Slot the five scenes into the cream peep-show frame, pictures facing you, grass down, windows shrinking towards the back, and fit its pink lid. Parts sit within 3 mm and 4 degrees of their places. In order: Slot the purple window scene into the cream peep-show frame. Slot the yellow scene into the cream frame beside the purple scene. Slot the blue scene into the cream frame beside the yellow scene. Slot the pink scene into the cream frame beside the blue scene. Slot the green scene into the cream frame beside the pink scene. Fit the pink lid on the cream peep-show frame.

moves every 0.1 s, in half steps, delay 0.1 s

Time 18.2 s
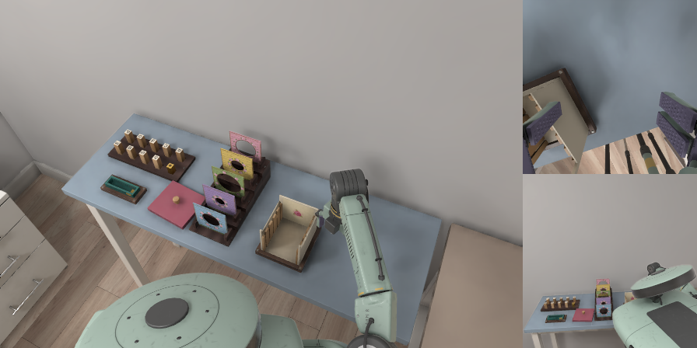C551 R541755393502600500567498426120e544716306

hold
R504496504502504500500
R525484512512516503500
R558460526528536506500
R598434531547556511500
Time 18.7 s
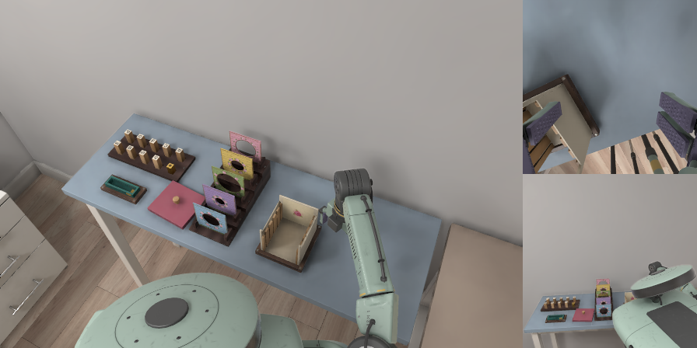C551 R544753395501600505561503421120e544717306

R636410525559574516500
R663402503564582522500
R667404480562580524500
R650420463554570520500
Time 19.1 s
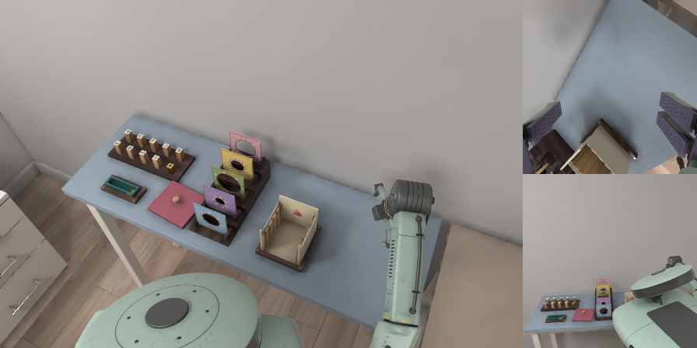C551 R572734399502590544512543411120e545723299

R610444462539550515500
R560470474523528508500
R523488490
hold
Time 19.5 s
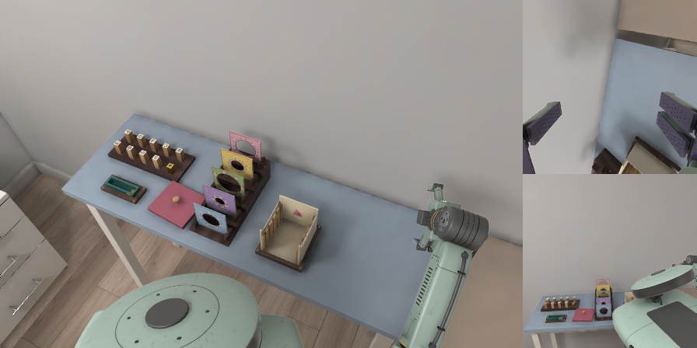C551 R591724392509578562481563425120e545729293

hold
hold
hold
B501503500
B502507500
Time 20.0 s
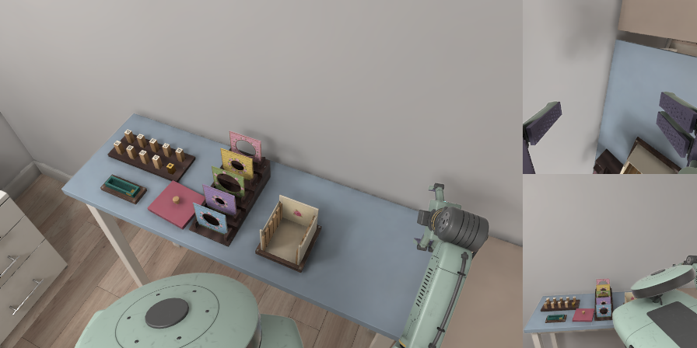C551 R591724392510578562481563425120e545729293

B503512500
B504515500
B505519500
B506523500
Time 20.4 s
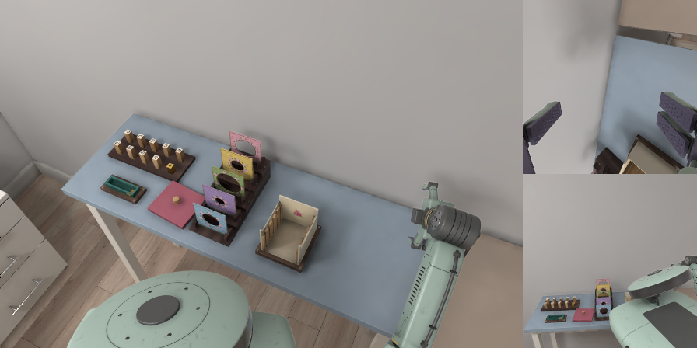C551 R587724394509577562481563425120e541729294

B507526500
B508529500
B510533499
B510536499
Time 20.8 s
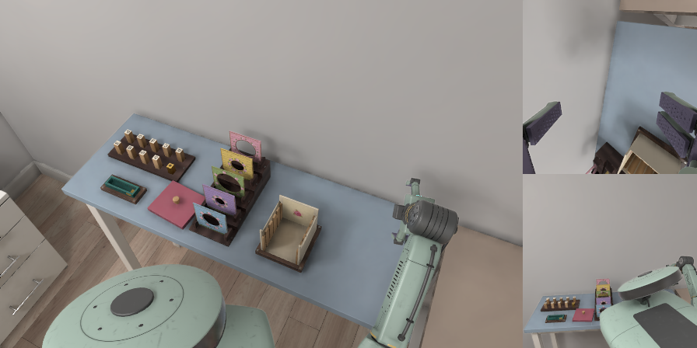C551 R577724397509577563481563425120e531729297

B511538500
B511540500
B511542500
B512544499
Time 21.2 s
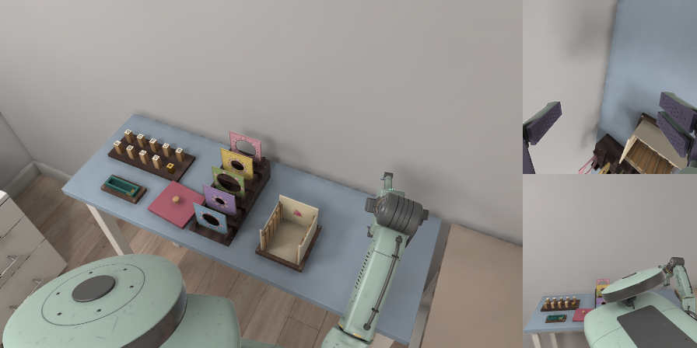C551 R564724401510577563481563425120e515729302

B513545500
B513545500
B513547500
B513548499
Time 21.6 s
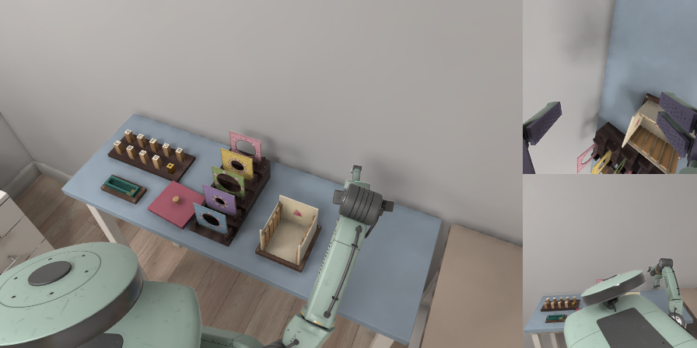C551 R544724408510578562481563425120e497729308

B513547499
B513547500
B512546500
B512545500
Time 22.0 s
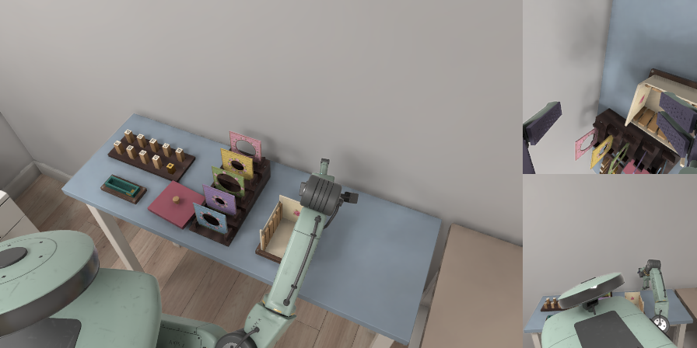C551 R525724414510578562481563425120e478729314

B512543499
B511540500
B511539500
B510537500
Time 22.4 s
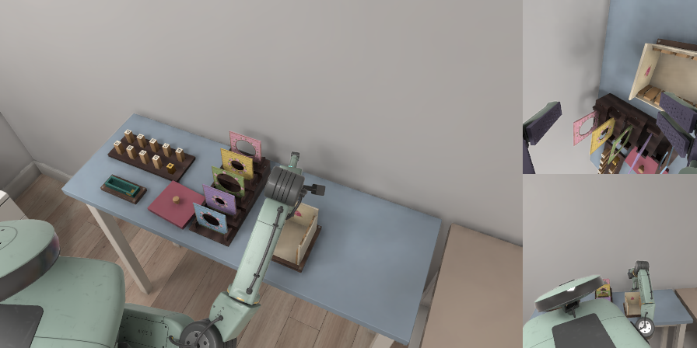C551 R508724420510578562481563425120e461729320

B510534499
B509531500
B507527500
B506525500
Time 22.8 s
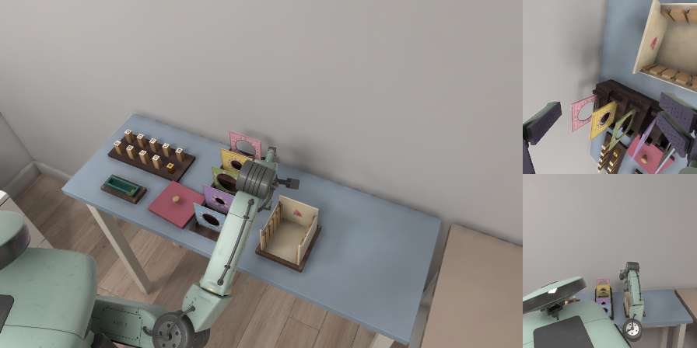C551 R494724425510578562481563425120e447729325

B505521500
B505517500
B504512500
B503508500
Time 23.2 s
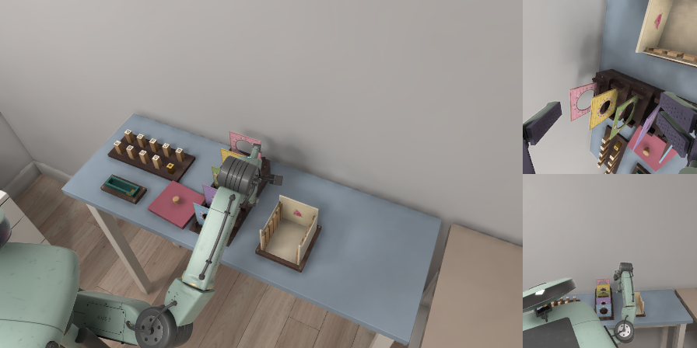C551 R485724427510578562481563425120e438729328

B501505500
hold
hold
hold
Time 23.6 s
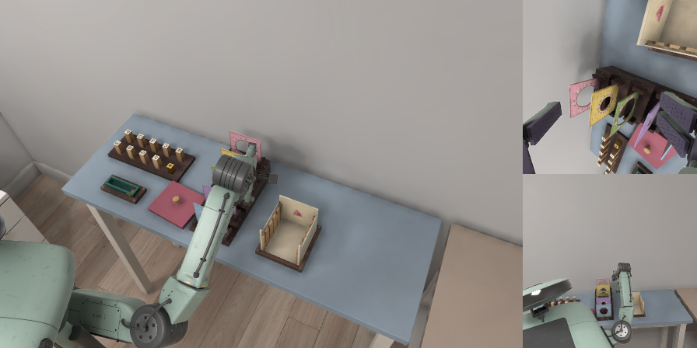C551 R482724428510578562481563425120e435729329

hold
hold
hold
R502492506502502500500
R507474520510506497500
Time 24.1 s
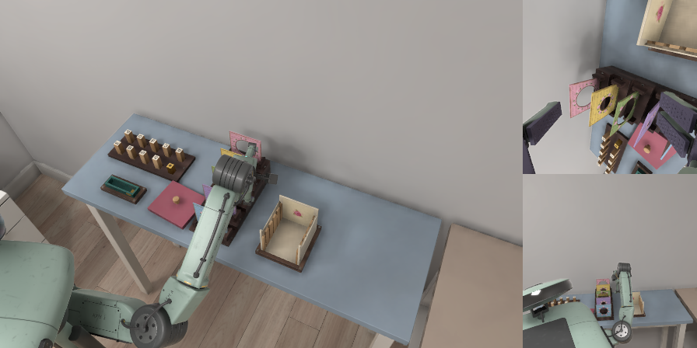C551 R482724428510578562481563425120e435729329

R513446539520510493500
R520416555532516492500e512502533
R521378571543520491500e515504547
R523346577556522492500e516506557
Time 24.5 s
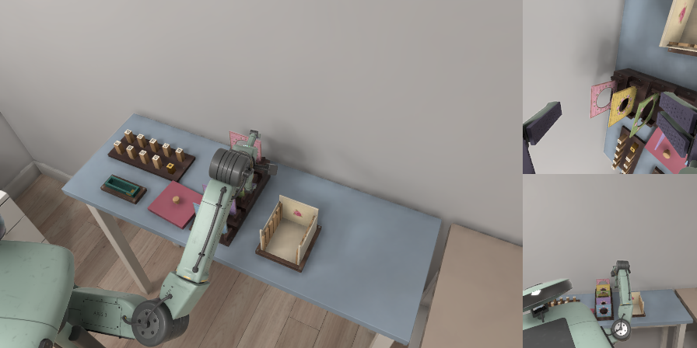C551 R485714435517569571479573435120e436728332

R519314575570524495500e514502561
R517282565584524500500e515506573
R513262543595522507500e511508577
R511250513605516515500e510508588
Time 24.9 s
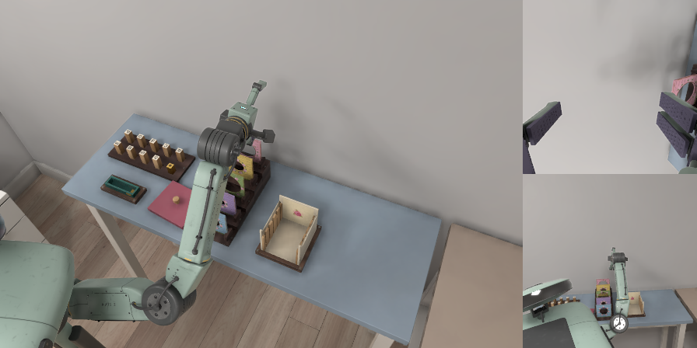C551 R489678450531531590473594477120e439728346

R515254479612510520500e504512590
R522274446614504526500e499516596
R532302418618496530500e495518601
R547340396619490534500e489518603
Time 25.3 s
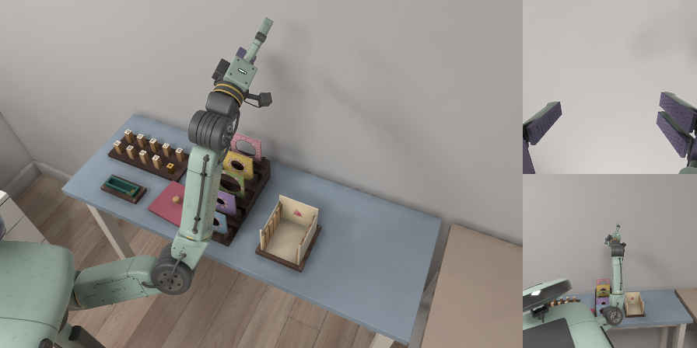C551 R492629448538468587460579547120e440728364

R562392389613486534500e483520601
R573444395607482533500
R580488410600480529500
R582526434590480526500e467520595
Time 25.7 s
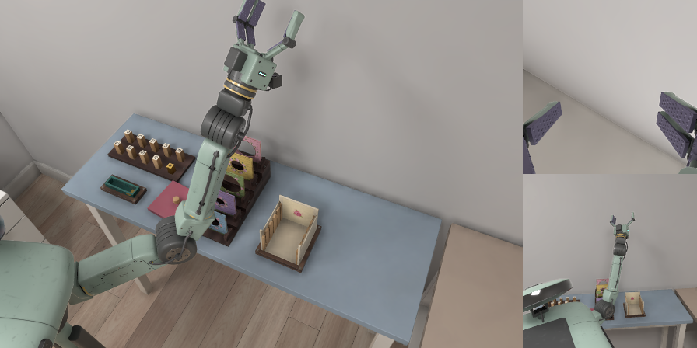C551 R503604426545424547440513579120e436731384

R577554459580482522500e462516589
R567574481572484519500e460516585
R554582504561484516500e457514579
R541582519551486512500e459510569
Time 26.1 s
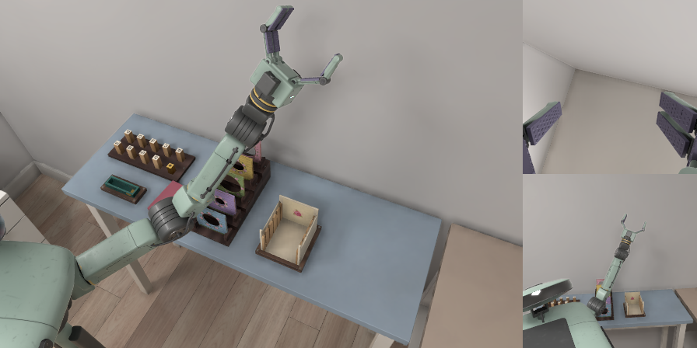C551 R518612417555417508432461562120e430734401

R528574526541488509500e464506557
R520566529532490506500e467506544
R512552527524494504500e474502534
R505534520516496503500
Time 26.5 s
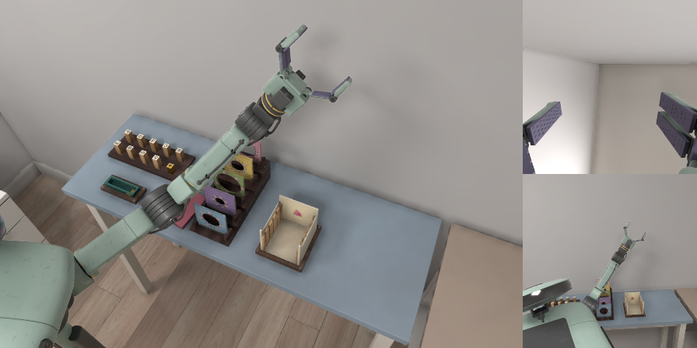C551 R525628421561421489430441540120e423737412

R503518510
R502506502
hold
hold
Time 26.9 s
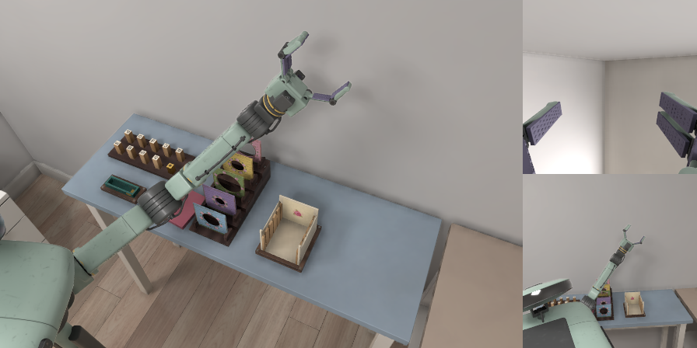C551 R526632424562423484430437535120e421737415

hold
R498500500502500500500
R490494497506498500500
R476486494514496497500
R455474485526492492500
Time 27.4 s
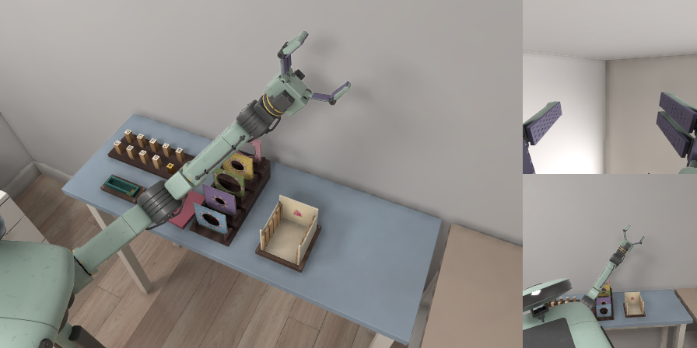C551 R525632424562423483430437533120e420737416

R438470474539488489500
R423470463549486489500
R412478452561484490500
R412496440572482491500
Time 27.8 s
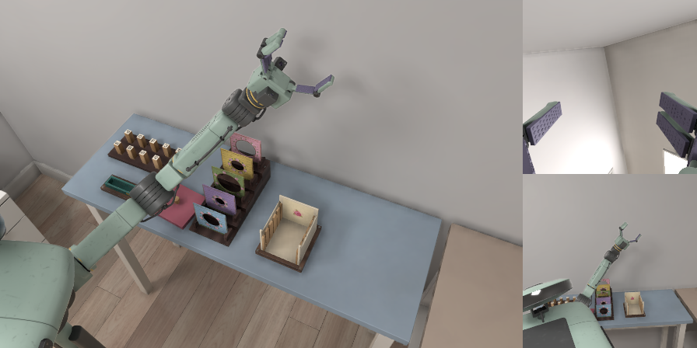C551 R514627419559425469424436511120e413734422

R417524436580480494500
R425554435586480500500
R436586444591480508500
R445614460591480516500
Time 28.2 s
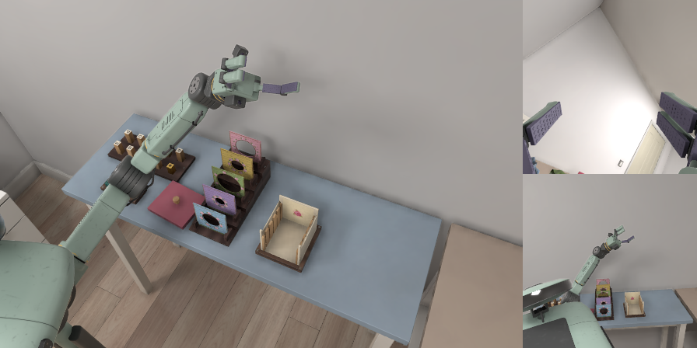C551 R497631406563448443424445467120e396728433

R452642479592480522500
R454662503588482528500e385458522
R452672527581484534500
R447668546573486539500
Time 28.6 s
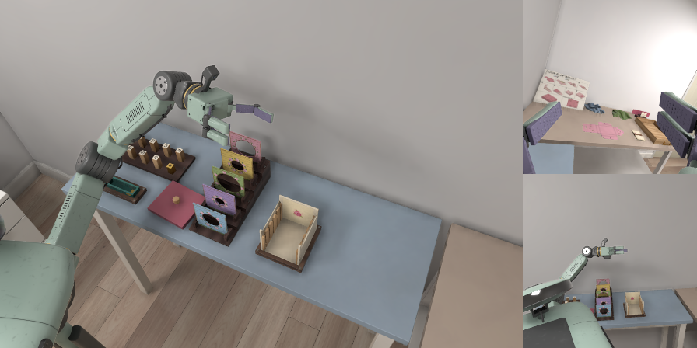C551 R486658401576498435438469428120e373721440

R442660556565486542500
R440642560553488540500
R440622558545490537500
R445598552534492532500
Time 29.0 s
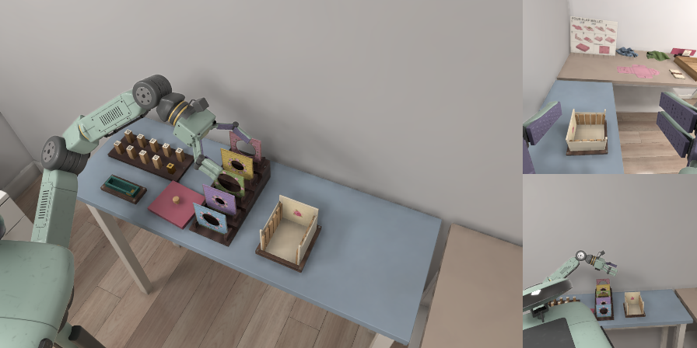C551 R475691412576545453452491413120e354715440

R455572541526494526500
R466548528515496519500
R483522513507498510500
R496506504502500504500
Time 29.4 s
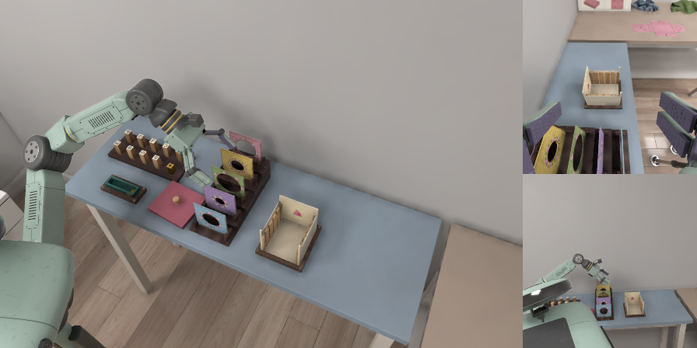C551 R465707421568566467457500410120e345712438

hold
hold
R500500500
R492498507500500500460
